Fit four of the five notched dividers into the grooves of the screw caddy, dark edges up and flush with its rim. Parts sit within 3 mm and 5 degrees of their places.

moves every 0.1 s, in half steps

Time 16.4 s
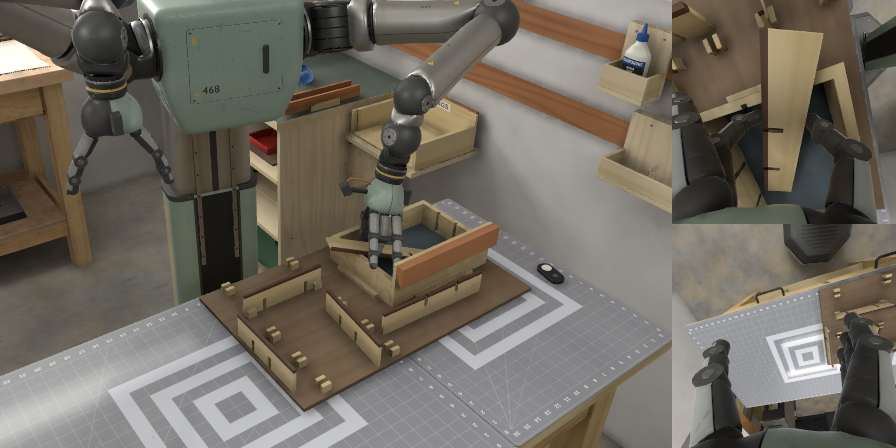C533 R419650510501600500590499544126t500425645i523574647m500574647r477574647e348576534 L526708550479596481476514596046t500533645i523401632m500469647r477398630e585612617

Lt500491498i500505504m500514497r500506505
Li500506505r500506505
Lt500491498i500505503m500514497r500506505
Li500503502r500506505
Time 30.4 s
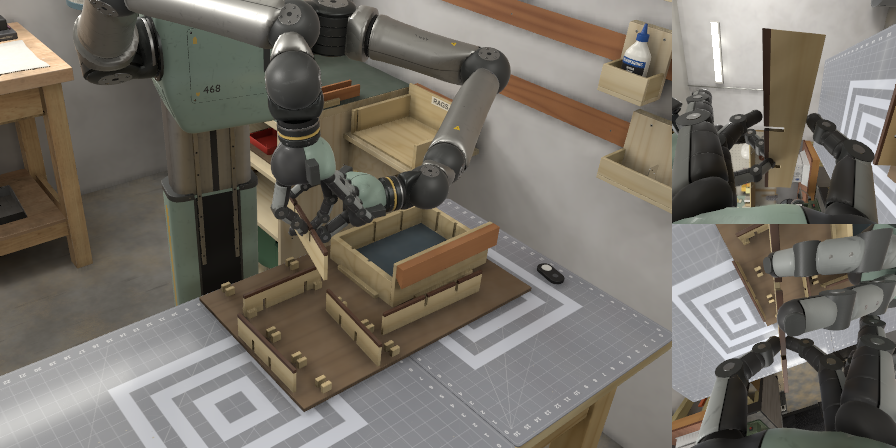C533 R497652482511599503593488536000t500489644i523588641m500506646r477586642e423574522 L492657500407501463502600499054t500537645i523413642m500466647r477418643e581634602

Ri500499500 L505500506t500505500i500487491r500484490
L513498507i500491493r500487491
Ri500499500 L528498512r500492493
Ri500497502 L542498518i500495496r500495496
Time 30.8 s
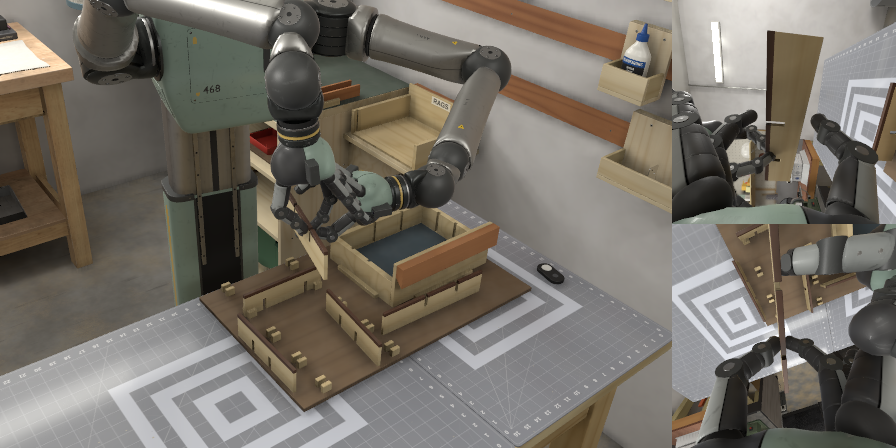C533 R497652482511599503593488536000t500489644i523585642m500506646r477584643e423574522 L495658502407502463502600499063t500541645i523401632m500461647r477401632e582634605

Ri500495502 L552498523
L557498526
L557498526i500498498
Ri500497501 L549498523
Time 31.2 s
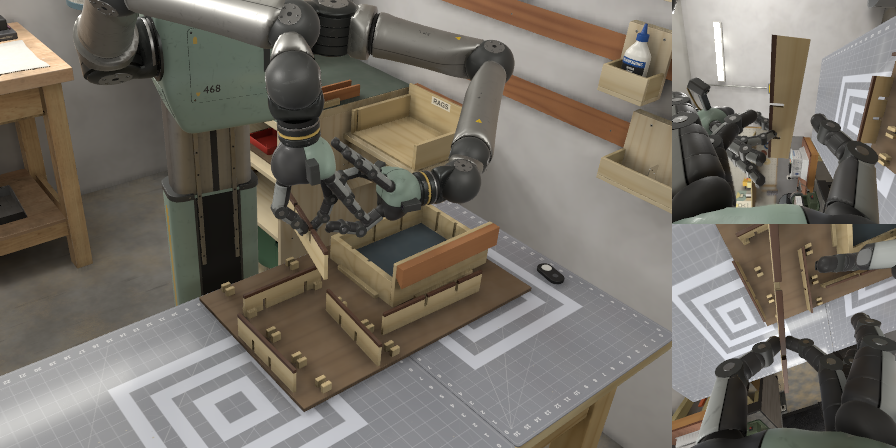C533 R497652482511599503593488536000t500489644i523580644m500506646r477584643e423574522 L508657507407501463502600499063t500541645i523399631m500461647r477398630e585633613

L529498516500500497500i500498498
L515498510502498493500i500497497r500500499
L518498516506494483500
L532500528512490475500r500499499e512446539
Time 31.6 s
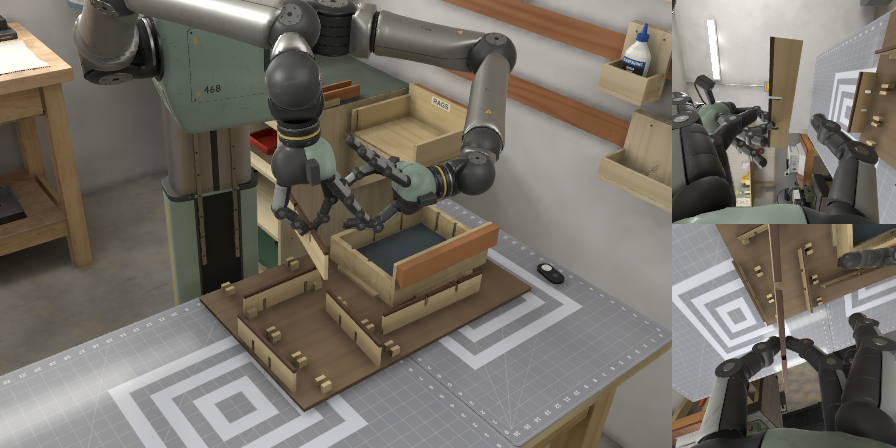C533 R497652482511599503593488536000t500489644i523578645m500506646r477584643e423574522 L514658510408508461508600501063t500541645i523400631m500461647r477400631e587630618

L548502540517484465500e512432557
Re508500506 L557504546520480460500r500497498e508434564
L559506548524480458500r500497497
L561504547527480458500r500498498
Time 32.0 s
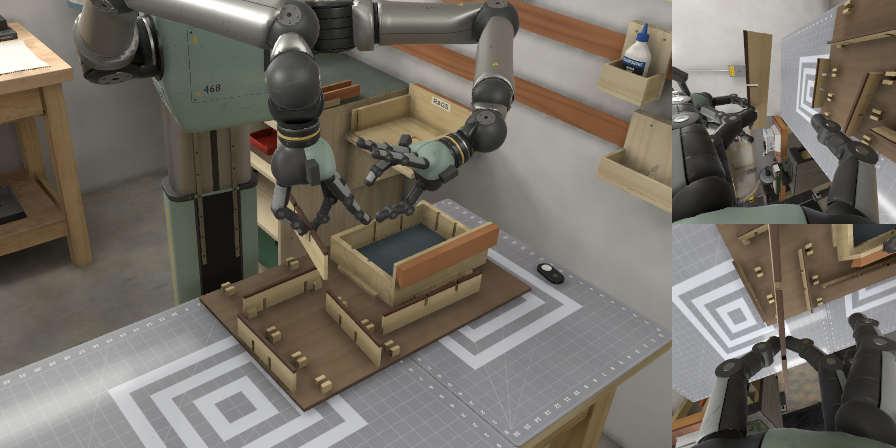C533 R497652483511599503593489536000t500489644i523578645m500506646r477584643e423573522 L527660519421538452533593518063t500542645i523400631m500461647r477399630e589617633

L561504544527480458500
L561506544530480458500
L561506544531480460500e490450510
L560506543532480461500e490450498
